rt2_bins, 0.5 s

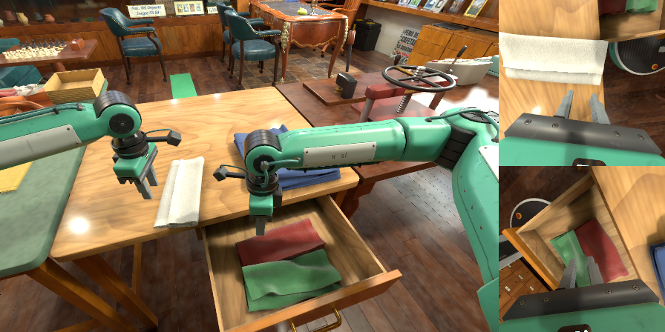R 447 -83 826, -13 1 -99, 97 -20 -13, 23. L 556 180 881, 0 0 -100, -99 16 0, 34. Base. Head -8 42. Camera 138 -11 1309, 73 -10 -67, -14 -99 0

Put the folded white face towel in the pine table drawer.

0 133 153 150 125 127 92 202 158 137 134 129 129 64 177 128 128 128 128 128
